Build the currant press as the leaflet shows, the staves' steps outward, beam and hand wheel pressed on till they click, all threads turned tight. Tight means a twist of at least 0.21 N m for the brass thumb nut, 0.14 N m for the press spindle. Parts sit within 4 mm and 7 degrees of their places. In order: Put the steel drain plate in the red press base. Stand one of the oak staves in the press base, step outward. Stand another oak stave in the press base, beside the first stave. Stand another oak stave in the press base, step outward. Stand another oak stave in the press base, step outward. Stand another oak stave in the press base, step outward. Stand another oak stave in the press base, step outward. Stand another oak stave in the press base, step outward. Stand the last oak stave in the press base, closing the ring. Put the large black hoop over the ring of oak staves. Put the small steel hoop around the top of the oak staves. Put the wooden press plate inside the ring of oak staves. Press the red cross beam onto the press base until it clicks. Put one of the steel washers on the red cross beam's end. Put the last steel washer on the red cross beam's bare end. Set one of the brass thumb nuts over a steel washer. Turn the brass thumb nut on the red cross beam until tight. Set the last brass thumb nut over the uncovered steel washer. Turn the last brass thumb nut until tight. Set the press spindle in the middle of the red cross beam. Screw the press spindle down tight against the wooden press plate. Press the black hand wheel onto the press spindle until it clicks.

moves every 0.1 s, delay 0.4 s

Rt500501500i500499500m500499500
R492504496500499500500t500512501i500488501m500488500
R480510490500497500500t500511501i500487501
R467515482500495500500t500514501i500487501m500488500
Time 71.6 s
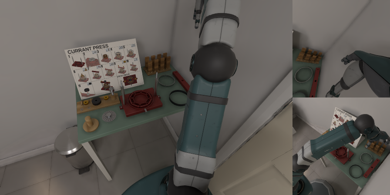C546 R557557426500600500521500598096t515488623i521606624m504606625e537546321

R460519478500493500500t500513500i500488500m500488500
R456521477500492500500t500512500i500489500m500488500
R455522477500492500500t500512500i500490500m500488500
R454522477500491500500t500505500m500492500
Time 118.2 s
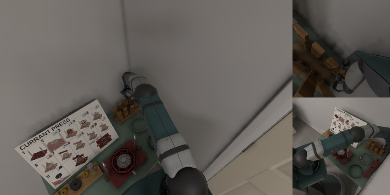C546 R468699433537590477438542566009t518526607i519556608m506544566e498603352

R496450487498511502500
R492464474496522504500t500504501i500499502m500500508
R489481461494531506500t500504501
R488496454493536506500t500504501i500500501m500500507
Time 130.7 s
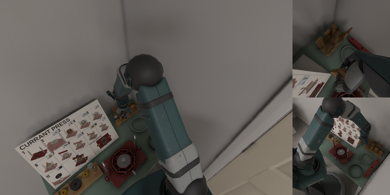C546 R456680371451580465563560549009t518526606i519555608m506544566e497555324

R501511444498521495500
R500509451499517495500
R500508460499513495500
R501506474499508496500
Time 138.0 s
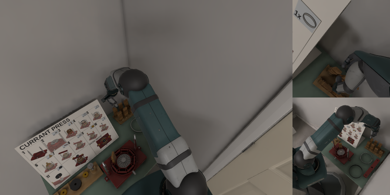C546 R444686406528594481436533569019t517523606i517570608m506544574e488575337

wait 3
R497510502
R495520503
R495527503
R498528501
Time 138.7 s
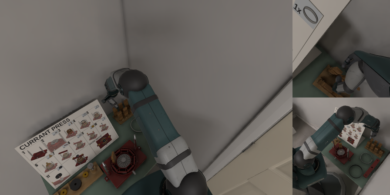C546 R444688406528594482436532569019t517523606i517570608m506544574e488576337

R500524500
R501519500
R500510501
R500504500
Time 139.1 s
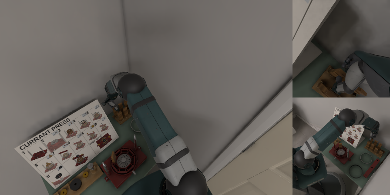C546 R442696407528594481436533569019t517523606i517570607m506544574e486581339

R500500500
Rt501505500i501495500
hold
hold
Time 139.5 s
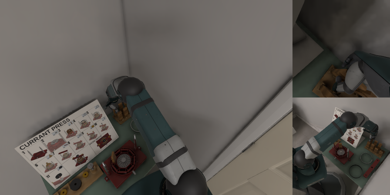C546 R442703407528594481436533569019t517523606i517570607m506544574e485587341

Rt500498500i500495500
Ri500495500
Ri500495500
Ri501495500
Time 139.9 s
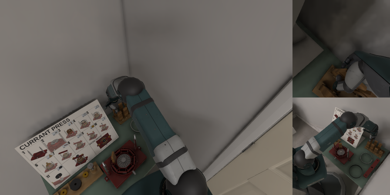C546 R442703407528594482436532569014t517526606i518566608m506544574e485587341

Ri501495500
Ri501495500
Ri500495500
Ri500495500
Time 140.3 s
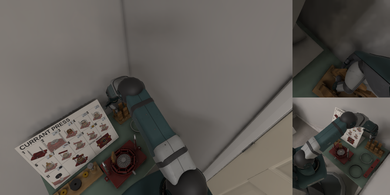C546 R442703407528594482436532569013t517524606i518561608m506544574e485587341

Ri500495500
Rt500502499i500499499
Rt500504499i500499498m500500497
hold
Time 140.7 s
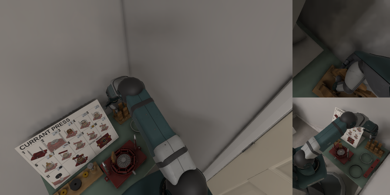C546 R442703407528594482436532569011t517524606i519556608m506544574e485587341

R499500501i500497498m500500497
Ri501496498m500500497
R499500501m500500497
hold
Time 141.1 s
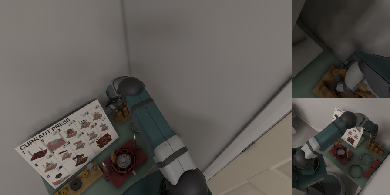C546 R442703407528594482436532569009t517526606i519555608m506544573e485587341

Rm500500497
hold
hold
R500494500
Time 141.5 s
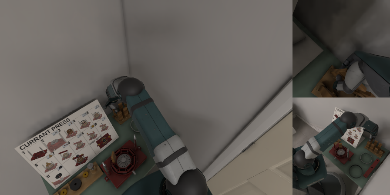C546 R442703407528594482436532569008t517526606i519555608m506544570e484587341

R500488500
R500480500
R500473500
R500461500
R501450499500499499500
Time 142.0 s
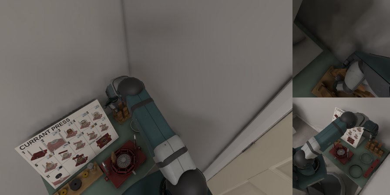C546 R442701407528594481436532569008t517526607i519555608m506545568e485587341

R505445493500493497500
R510450485500485494500
R517468474500473491500
R523488464500462488500
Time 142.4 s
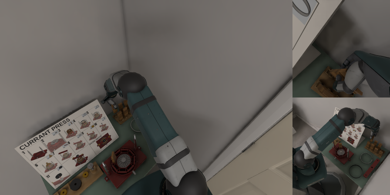C546 R442688407528594482436532569008t518526607i519555608m506545568e486579339

R527504459500457487500
R528512457500456488500
R527515456499455488500
R525515456499455489500
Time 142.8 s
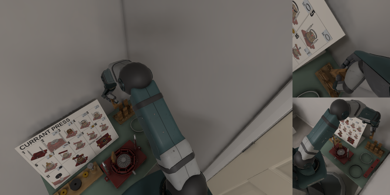C546 R447671400540591493422539549008t518526607i519555608m506545568e490565331

R522514456498455490500
R518514456498456491500
R514513457498456492500
R510512458497456493500
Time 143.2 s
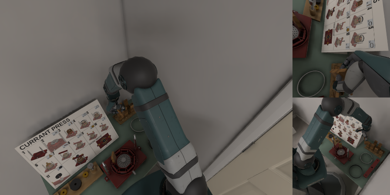C546 R459675383550583523415553495008t518526607i519555608m506545568e493556323

R506511459497455493500
R502511459497455494500
R499511461496455495500
R496511462496455495500
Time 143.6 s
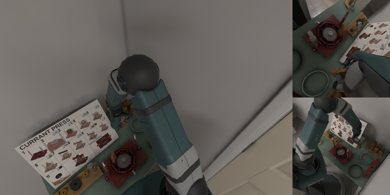C546 R466680366536578551442561446008t518526607i519555608m506545568e494551317

R494510464496455496500
R493509466496456496500
R493509470496459497500
R494508475496464497500
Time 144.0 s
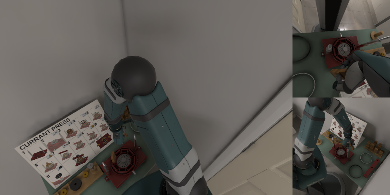C546 R465685350504579561492561421008t518526607i519555608m506545568e491548311

R495506483497474498500
R497505489497483499500
R498506494498490499500
R499506497499495500500
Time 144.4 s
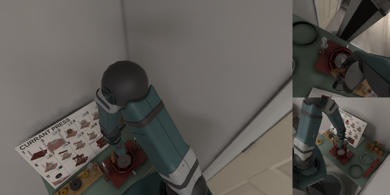C546 R461689335473583549543556429008t518526607i519555608m506545568e487548306

R500504499500498500500
hold
hold
hold
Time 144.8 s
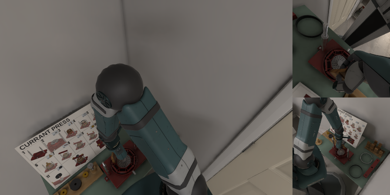C546 R459692330465585539560552439008t518526607i519555608m506545568e484550305

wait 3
R499503502
R499506503
R499506502
R499504500
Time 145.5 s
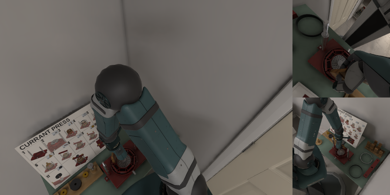C546 R459692330464585538560553440008t518526607i519555608m506545568e484550306

R499503497
R500503496500499500500
R501503496
R501503498
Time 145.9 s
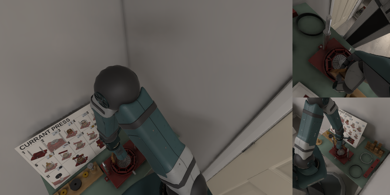C546 R459694331464585538560553440008t518526607i519555608m506545568e482552307

R501504501t499502499i500498500m500500499
R500505504499501499500
R499505506497501495500
R497505507493501491500
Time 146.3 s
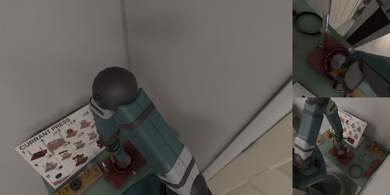C546 R458696330464585538561553440008t518526607i519555607m506545568e481553307

R496503508492501489500
R496501507492501489500
R497500504495501493500
hold
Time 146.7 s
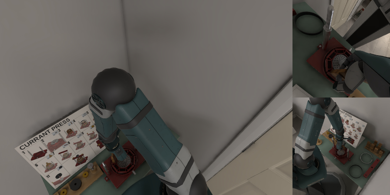C546 R458698331468588535562548438009t517526607i519554608m506545567e480555309

hold
R500500500
hold
hold
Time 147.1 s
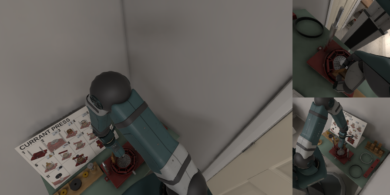C546 R458698333480594527567533433009t517526607i519555608m506545567e477559312

Rt500501499i500499499
Rt500500499i500499500
Rt500498500i500502500
Rt499495500i499504500
Rt499491500i498517499m500500502
Rt498488501i498517499m500498504
Rt499495499m500499504
Rt500503499m500499505
